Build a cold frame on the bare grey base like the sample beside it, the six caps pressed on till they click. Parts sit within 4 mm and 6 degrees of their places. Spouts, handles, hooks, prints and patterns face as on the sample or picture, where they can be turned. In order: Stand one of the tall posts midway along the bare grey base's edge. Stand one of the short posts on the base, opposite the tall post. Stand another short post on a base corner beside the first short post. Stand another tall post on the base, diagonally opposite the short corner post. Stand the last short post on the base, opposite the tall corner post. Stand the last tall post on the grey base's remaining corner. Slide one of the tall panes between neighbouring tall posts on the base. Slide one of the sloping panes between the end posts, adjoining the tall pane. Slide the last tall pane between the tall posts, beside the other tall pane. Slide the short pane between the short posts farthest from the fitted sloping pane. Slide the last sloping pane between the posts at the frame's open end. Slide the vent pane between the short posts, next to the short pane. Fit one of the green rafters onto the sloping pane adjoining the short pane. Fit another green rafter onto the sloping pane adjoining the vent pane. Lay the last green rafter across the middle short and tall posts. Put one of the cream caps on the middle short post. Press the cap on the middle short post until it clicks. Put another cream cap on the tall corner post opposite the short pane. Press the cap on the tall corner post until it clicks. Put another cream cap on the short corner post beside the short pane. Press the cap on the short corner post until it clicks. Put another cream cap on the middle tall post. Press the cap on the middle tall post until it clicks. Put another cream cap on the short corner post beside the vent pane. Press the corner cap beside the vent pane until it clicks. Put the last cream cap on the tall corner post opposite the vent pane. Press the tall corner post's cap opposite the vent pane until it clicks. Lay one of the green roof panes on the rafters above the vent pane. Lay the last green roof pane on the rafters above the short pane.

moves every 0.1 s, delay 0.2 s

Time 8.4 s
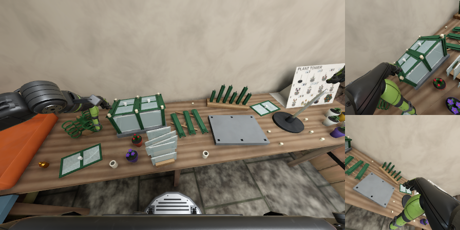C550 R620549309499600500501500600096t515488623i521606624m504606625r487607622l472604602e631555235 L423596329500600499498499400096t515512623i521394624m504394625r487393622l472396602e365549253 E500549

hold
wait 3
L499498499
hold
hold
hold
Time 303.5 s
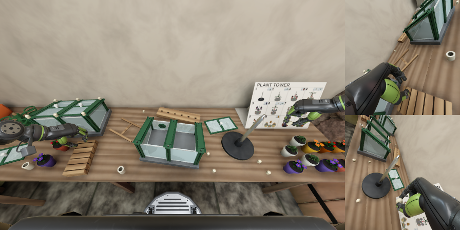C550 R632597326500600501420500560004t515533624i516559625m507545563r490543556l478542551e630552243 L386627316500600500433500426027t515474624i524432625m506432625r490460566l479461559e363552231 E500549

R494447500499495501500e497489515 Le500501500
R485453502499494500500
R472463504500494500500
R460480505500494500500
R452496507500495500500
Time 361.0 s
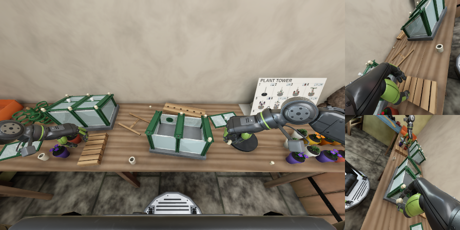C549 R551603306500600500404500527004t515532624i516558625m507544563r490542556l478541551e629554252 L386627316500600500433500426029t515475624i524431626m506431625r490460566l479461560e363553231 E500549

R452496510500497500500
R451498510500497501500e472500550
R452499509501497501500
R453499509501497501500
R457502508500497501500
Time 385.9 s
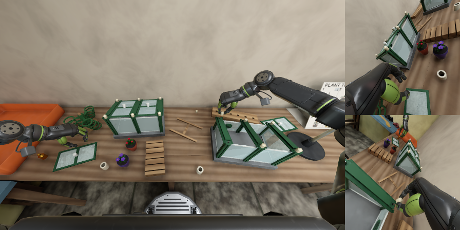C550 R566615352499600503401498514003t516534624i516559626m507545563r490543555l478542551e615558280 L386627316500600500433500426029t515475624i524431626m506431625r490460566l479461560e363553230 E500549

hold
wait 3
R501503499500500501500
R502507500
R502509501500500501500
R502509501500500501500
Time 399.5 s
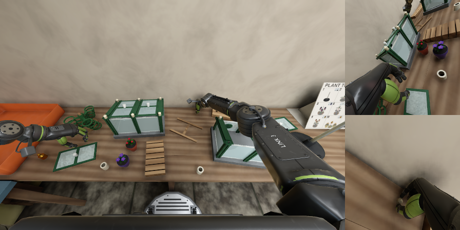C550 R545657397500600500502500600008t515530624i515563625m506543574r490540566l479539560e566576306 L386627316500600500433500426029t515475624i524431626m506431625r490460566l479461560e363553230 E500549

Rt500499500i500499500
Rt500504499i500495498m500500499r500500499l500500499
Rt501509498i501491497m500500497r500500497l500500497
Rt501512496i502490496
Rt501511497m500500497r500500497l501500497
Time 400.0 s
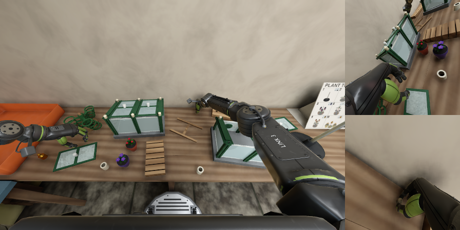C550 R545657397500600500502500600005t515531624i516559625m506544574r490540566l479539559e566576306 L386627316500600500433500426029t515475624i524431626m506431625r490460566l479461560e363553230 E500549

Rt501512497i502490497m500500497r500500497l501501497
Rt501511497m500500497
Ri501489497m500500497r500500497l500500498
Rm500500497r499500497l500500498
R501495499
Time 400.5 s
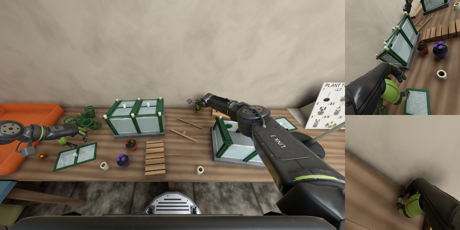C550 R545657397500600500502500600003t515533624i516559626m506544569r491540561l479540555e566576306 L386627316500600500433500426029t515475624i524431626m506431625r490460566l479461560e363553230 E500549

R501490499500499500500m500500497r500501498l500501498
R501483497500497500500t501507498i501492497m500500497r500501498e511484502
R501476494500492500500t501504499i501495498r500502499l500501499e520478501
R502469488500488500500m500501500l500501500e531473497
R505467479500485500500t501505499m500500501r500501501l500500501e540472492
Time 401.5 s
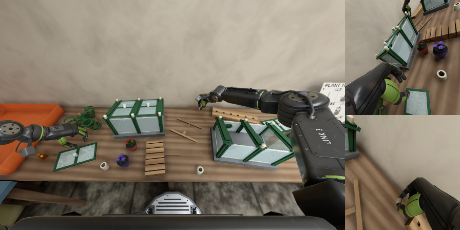C550 R548636382501600501469499595004t515532624i516559625m507544565r490542558l478541553e595555298 L386627316500600500433500426029t515475624i524431626m506431625r490460566l479461560e363552230 E500549

R508478455499482500500t501511497i502489496l500500499
R508476455499482500500m500500499
R508476456500482500500
R509476456500482500500
R509477455499482500500
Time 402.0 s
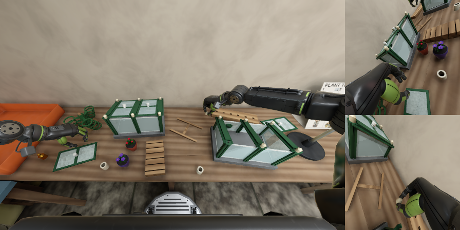C550 R551623358500600501439499579004t515533624i516558625m507545563r490543556l478541551e613548282 L386627316500600500433500426029t515475624i524431626m506431625r490460566l479461560e363552230 E500549

R509477455499482501500e520496469
R509477456500482501500
R509477456500482500500
R509478456499482500500
R509479457499482500500
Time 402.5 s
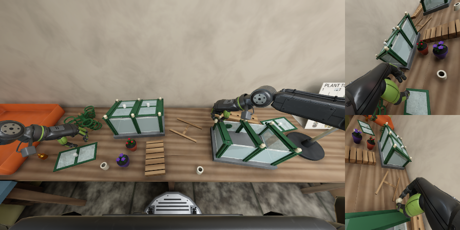C550 R555612335500600501417499555004t515533624i516558625m507545563r490543556l478541551e625548263 L386628316500600499433500426029t515475624i524431626m506431625r490460566l479461560e363553231 E500549

R509481458500481500500
R508485462500482500500
R507491468499484500500
R505497477499487500500
R503503487499492500500
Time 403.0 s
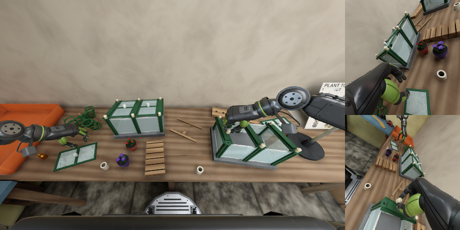C550 R559602313500600501403499525004t515533624i516558625m507545563r490543556l478541551e629549249 L386627316500600500433500426029t515475624i524431626m506431625r490460566l479461560e363553231 E500549

R501504495499496500500t502509497i501492497
R501502499t501506499i500495499
Rt501505499i500496499m500500502r500500501l501500501
Rr500499502
Rm500499503l501499502
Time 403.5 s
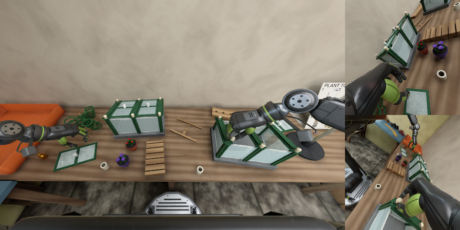C550 R560603308500600500401499514004t516533624i516559626m507545563r490543556l478541551e630550247 L386627316500600500433500426029t515475624i524431626m506431625r490460566l479461560e363553231 E500549

Rr500499502
hold
R500500500
hold
R501500500
hold
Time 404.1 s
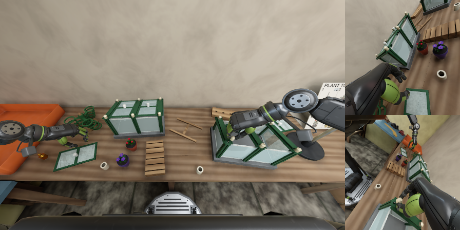C550 R560604308500600500401500514004t516532624i516559626m507544566r490541559l479540553e630550248 L386627316500600500433500426029t515475624i524431626m506431625r490460566l479461560e363553231 E500549

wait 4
R500503499
R499507500
R498509500
R499510500
R500509500
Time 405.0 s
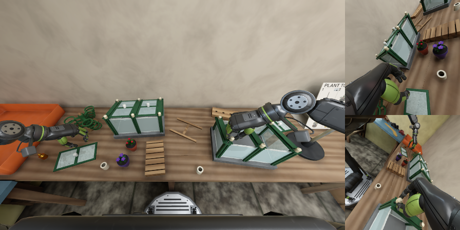C550 R559606308500600500401500514004t516532624i516559626m507544566r490541559l479540553e629550249 L386627316500600500433500426029t515475624i524431626m506431625r490460566l479461560e363553231 E500549

R500508500
R501506499
R501505499
R501503499
hold
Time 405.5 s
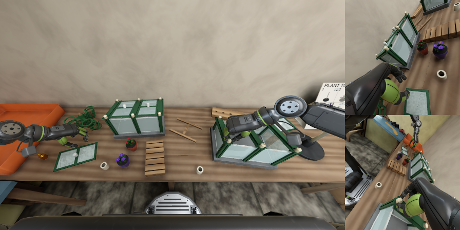C550 R559611308500600500401500514004t516532624i516559626m507544566r490541559l479540553e629551249 L386627316500600500433500426029t515475624i524431626m506431625r490460566l479461560e363553231 E500549

hold
Rt500503499i501496499m500500501
Rt500501500i500499500
Rt500499500i500501500m500500499
Rt500497500i499503500m500500499
Rt500495500i499505500
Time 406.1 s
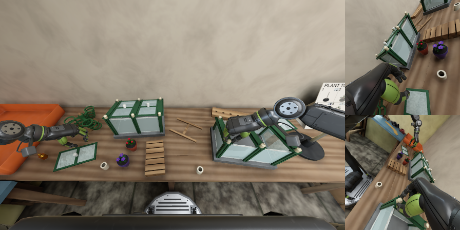C550 R559611308500600500401500514005t516532624i516560626m507544567r490541559l479540553e629551249 L386627316500600500433500426029t515475624i524431626m506431625r490460566l479461560e363553231 E500549

hold
Rt500498500i500504500m500500502r500500502l500500502
Rr500500503
Rm500498504r500500504
Rm500498504l500500502
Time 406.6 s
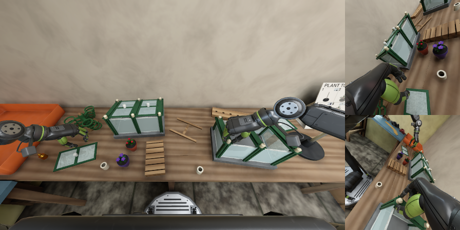C550 R559611308500600500401500514012t515527624i515566626m507544567r490541560l479540554e629551249 L386627316500600500433500426029t515475624i524431626m506431625r490460566l479461560e363553231 E500549

Ri500499500m500499504
Rr499500502l500500502
Rm499500502l500500502
R500496499m499501502
R500493499r500499501
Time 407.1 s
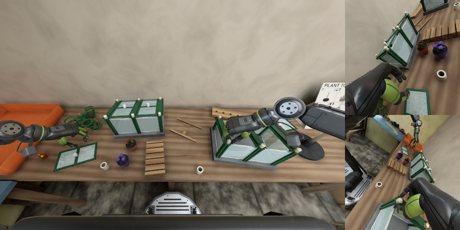C550 R559611308500600500401500514011t515527624i515566626m507542572r490541564l478540557e629551249 L386627316500600500433500426029t515475624i524431626m506431625r490460566l479461560e363553231 E500549

R501491499
R501492499m500501501l501499501
Rm500501501r500500501
hold
hold
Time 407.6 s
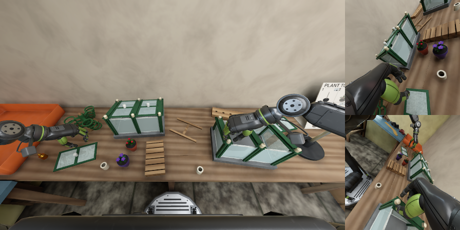C550 R559608308500600500401499514012t515527624i515566626m506543574r490540566l479539559e629551249 L386627316500600500433500426029t515475624i524431626m506431625r490460566l479461560e363553231 E500549

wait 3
Rt499505500i500493500
hold
Rt500505500i501493500
Rt500505500i500495500
Rt500505500i500497500
Rt500505500
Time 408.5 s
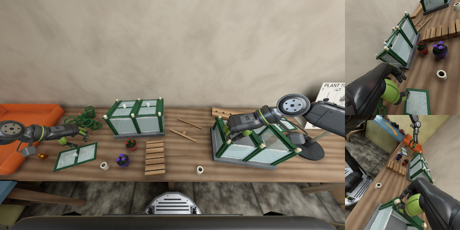C550 R559608308500600500401500514002t515533624i516558626m506544574r490541566l479539559e629551249 L386627316500600500433500426029t515475624i524431626m506431625r490460566l479461560e363553231 E500549

Rt501504499i501495498r500500499
Rt500501500i500499499r501500500
hold
hold
R500499500
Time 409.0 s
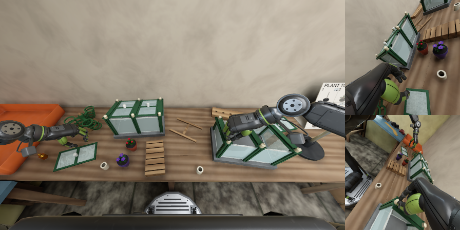C550 R559608308500600500401500514000t515538624i516555625m506544574r491540566l479539559e629551249 L386627316500600500433500426029t515475624i524431626m506431625r490460566l479461560e363553231 E500549

R500500500r499500500
R500502500
R500503500
R501504500t500501500
R501506499
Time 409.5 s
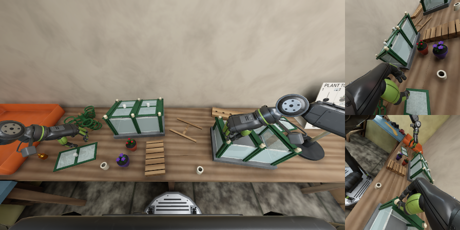C550 R559609309499600500401499514000t515537625i516555625m506544574r490540566l479539559e629551249 L386627316500600500433500426029t515475624i524431626m506431625r490460566l479461560e363553231 E500549

R502508499
R502510499i500500501
R503512499
R503514499
R503515499
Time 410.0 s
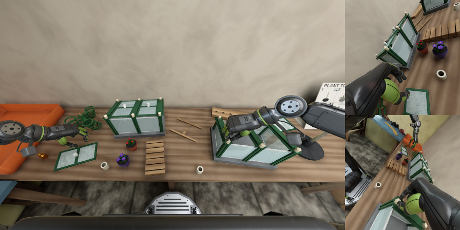C549 R559610309499600501401499514000t515538624i516557626m506544574r490540566l479539559e630551250 L386628317500600500433500426029t515475624i524431626m506431625r490460566l479461560e363553232 E500549

hold
Ri500499499
hold
Rt501502500
R503515498t501501500
R503516498i501497499
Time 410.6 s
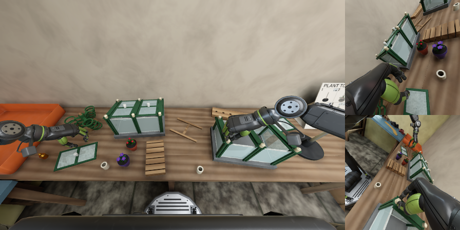C549 R560610310499600501401499514000t515538624i516558626m506544574r490540566l479539559e630551250 L386628317500600500433500426029t515475624i524431626m506431625r490460566l479461560e363553232 E500549

hold
Rt501503499i501495498
Rt501507498i501491498m500500498r500500498l500500499
Rm500500497r500500497l500500498
Ri501492498m500500497
R503514499m500500497r500501498l500500498
R502511499r500501498
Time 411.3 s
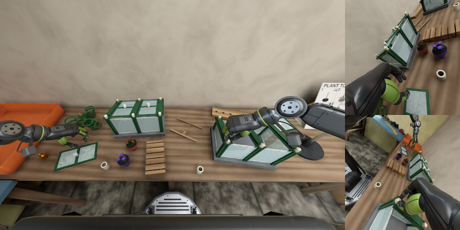C549 R560610310499600502401499515000t515538624i516557626m506544572r490540564l479539558e630551250 L386627317500600500433500426029t515475624i524431626m506431625r490460566l479461560e363553232 E500549

R502508499
R501504500499499499500
R500500500m500500499
R500496500l501501499
R501495499r500500499
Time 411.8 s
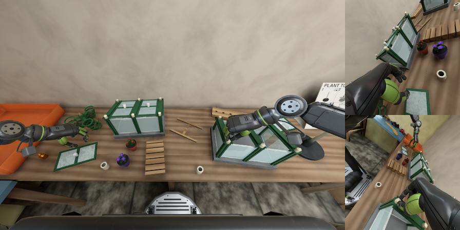C549 R559609309500600500401500514000t515538624i516557625m506544570r490541562l478539556e629551250 L386627316500600500433500426029t515475624i524431626m506431625r490460566l479461560e363553231 E500549

hold
R500499499m500500499r500500499l500500499
Rt501504499i501495499m500500497r500501498l500500498
Ri501496499r500500497
Rt501503499m500500497r500501497l500501498
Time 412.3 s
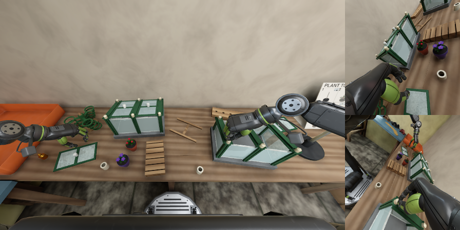C550 R559608309500600500401500514000t515541623i517553624m506544568r490541561l479540555e629551249 L386627316500600500433500426029t515475624i524431626m506431625r490460566l479461560e363553231 E500549

Rt500502499i500498499
Rt500501500m500500501r500500501l501500500
Ri500499500l501499501
Rm500500502l500499502
Rt500501500i500499500m500500502r500500501
Rt501500500i500500499r500500502l500500502
R501497499500501500500t500499500i500501500m500500502r500499502 L498501499
R501493500500503500500m500500502r500499502l501500502 L494503498
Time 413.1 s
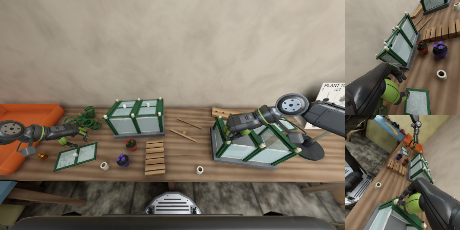C550 R559608309500600500401500514000t515541624i517553625m506544568r490541560l478540555e629551249 L386627316500600500433500426029t515475624i524431626m506431625r490460566l479461560e363553231 E500549

R503492504500506500500t500498500i500502501m500500502r500500502l500500502 L486507497
R507493509500511500500m500500502r500500502 L477512496
R511495515500515500500m500500502r500500502l500500502 L470518495
R514498519500518500500m500500504r500500502 L465523494
R516502522500519500500r500500502 L466524494
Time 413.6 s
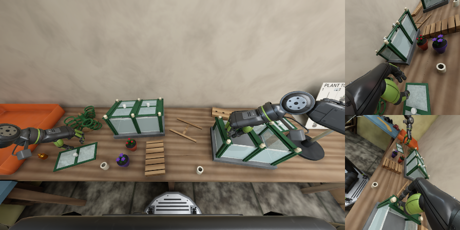C550 R562605313500600500404500529000t515538624i517555626m506544571r490541564l478540558e630551248 L376633315500600500433500426029t515475624i524431626m506431625r490460566l479461560e363553232 E500549

R517504524500518500500l500499501e500497501 L471524495e499502507
R518506525500518500500r500499501e499496504 L480520497
R519506526501519500500 L488515498
R518507526500518500500 L496508499
R519508526500518500500l501500500
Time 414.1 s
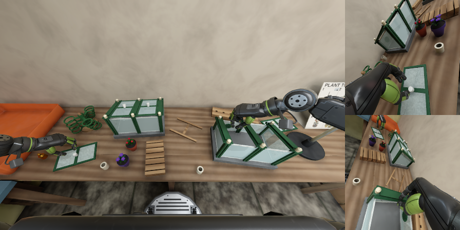C550 R572607326500600500421500561000t515538624i517555626m506544575r490540566l478539559e630549248 L362645313500600500433500426029t515475624i524431626m506431625r490460566l479461560e363555239 E500549

R519508526500519500500
R519508525500519500500 L500498499
R518508526501518500500
R518507526501518499500
R519508526500519499500
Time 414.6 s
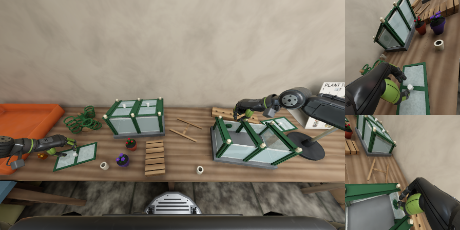C550 R581612341500600500447500585000t515538624i517555626m506544575r490540566l479539559e628549254 L362646313500600500433500426029t515475624i524431626m506431625r490460566l479461560e363555240 E500549

R519508526500519500500
R518508525500518500500e493496517 L501499499
R518507525501518500500
R518506525501518500500
R517507522500516500500
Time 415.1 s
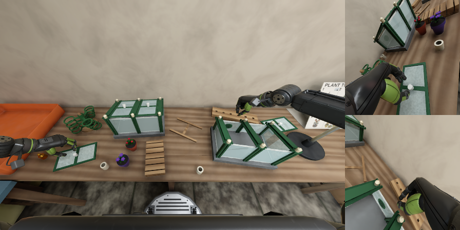C550 R592617356500600500479500598000t515538624i517555626m506544575r490540566l479539559e625548263 L362646313500600500433500426029t515475624i524431626m506431625r490460566l479461560e363555239 E500549

R513505517500513499500
R509503512500510499500
R506501507501506500500
hold
hold
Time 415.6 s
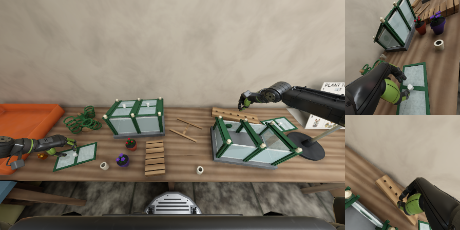C550 R598619364500600500501500600000t515538624i517555626m506544575r490540566l479539559e621549270 L362646313500600500433500426029t515475624i524431626m506431625r490460566l479461560e363555239 E500549

hold
hold
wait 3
L501503500
L501507500500501500500
L501512499
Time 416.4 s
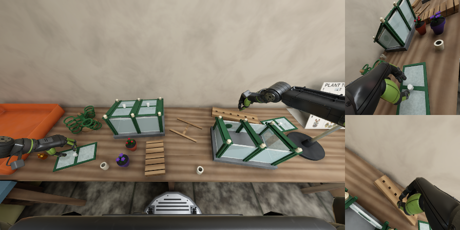C550 R598619365500600500501500600000t515538624i517555626m506544575r490540566l479539559e621549270 L362646313500600500433500426029t515475624i524431626m506431625r490460566l479461560e363555240 E500549

L501515499
L501514500
L500511499
L500508499
L500505499
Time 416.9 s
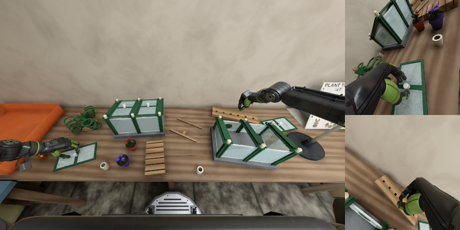C550 R598619364500600500501500600000t515538624i517555626m506544575r490540566l479539559e621549270 L362654313500600499432500426029t515475624i524431626m506431625r490460566l479461560e364557245 E500549

L501502499
L501500499
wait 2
Lt500495500i500506500m500505500
hold
Lt500495500i500506500m500505500
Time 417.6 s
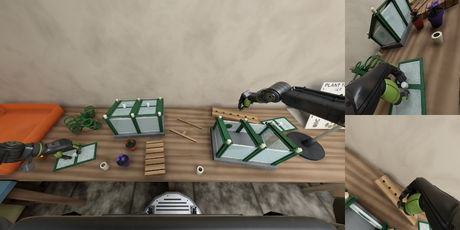C550 R598619364500600500501500600000t515538624i517555626m506544575r490540566l479539559e621549270 L362656313500600500433500426029t515475624i524431626m506431625r490460566l479461560e364558246 E500549

Lt500495500i500507500m500505500
Lt500496500i500506500m500505500
Lt500496500i500507499m500505500
Lt499500500i500504499m500505500
Lt500495499m500501499
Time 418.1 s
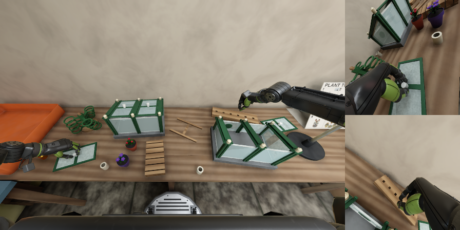C550 R598619364500600500501500600000t515538624i517555626m506544575r490540566l479539559e621549270 L362656313500600500433500426013t515468625i524441626m506439625r490460566l479461560e364558246 E500549

Lt501488496i499505498m500503498r500500497l500500498
Lt502483494i498507497m499505497
Lt501487496i498506498m499505498r500500497l501500497
Lt501488496i498507498m499506497r500500497l501499497
Lr500500497
Lt502487496i499508497r500500497l500500498
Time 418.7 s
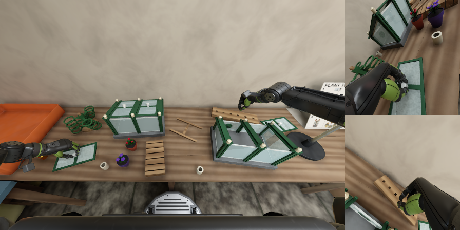C550 R598619364500600500501500600000t515538624i517555626m506544575r490540566l479539559e621549270 L362656313500600500433500426010t515466624i524443626m506440625r490460563l479460557e364558246 E500549

Lm500506498r500500497l500500498
Lt502486496l500500498
Lr500499497l500499498
Lm500507497l500499498
L501498499t502485495l500499498
Lr500499499l500499498
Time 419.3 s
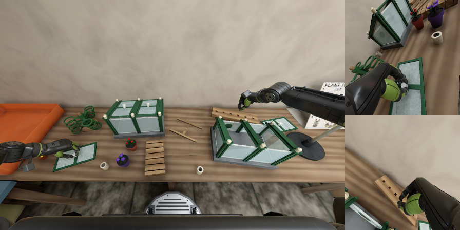C550 R598619364500600500501500600000t515538624i517555626m506544575r490540566l479539559e621549270 L362656313500600500432500426009t515466624i524444625m506441625r490459558l478459552e364558246 E500549

Li498507498m500508497
hold
Lt502484494i498508497m500508496r499499499
R501500500500501500500 L500495499
R503502503500503500500 L500490499t502483494r499499499
R505504506500506500500 L502482499
R507507510500510500500 L504473499
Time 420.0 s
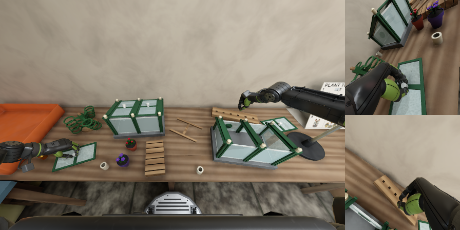C550 R599620365500600500504500600000t515538624i517555626m506544575r490540566l479539559e621549271 L362654313500600499432500426008t515465624i524444625m506441625r490458556l478458551e364557244 E500549

R510509514500514500500 L510465498
R512511516500516500500 L519460496
R512511516500516500500e485503520 L529460495e500496483
R511510515500515500500 L538467493e501495474
R508508512500512500500 L545474492
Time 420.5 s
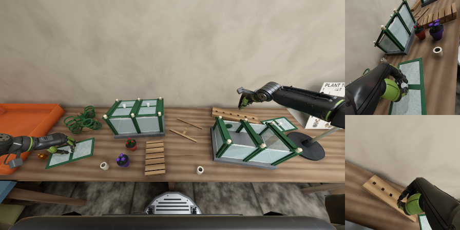C550 R604625373500600500528500596000t515538624i517555626m506544575r490540566l479539559e616551279 L370637312500600499432499426008t515465624i524444625m506441625r489458556l478458551e363553232 E500549

R506505507500508500500 L548480492501500499500
R504501504500505500500 L550484492
L550486492
L549486492
L550486491
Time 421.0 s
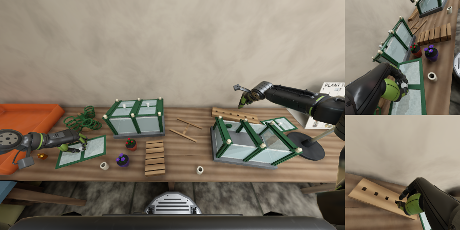C550 R606628377500600499542501591000t515538624i517555626m506544575r490540566l479539559e612553284 L396626307500600500432500427008t515465624i524444625m506441625r489458556l478458551e363550223 E500549

L548486492
L543487493
L534490494
L524493495
R500499499 L513496497
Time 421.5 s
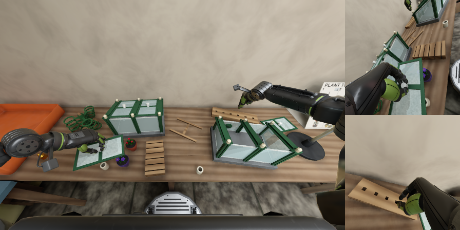C550 R606628377500600499542501591000t515538624i517555626m506544575r490540566l479539559e611553284 L419620303500600500432500427008t515465624i524444625m506441625r489458556l478458551e363550226 E500549

hold
L501498499
hold
hold
hold
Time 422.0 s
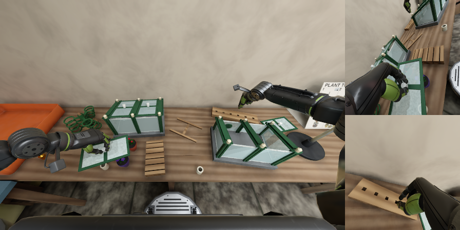C550 R606628377500600500542501591000t515538624i517555626m506544575r490540566l479539559e612553284 L423619303500600500432500426008t515465624i524444625m506441625r489458556l478458551e363550227 E500549

Lt503484494i497509497m500509496r500499500
L499500499
hold
L500499499
hold
hold
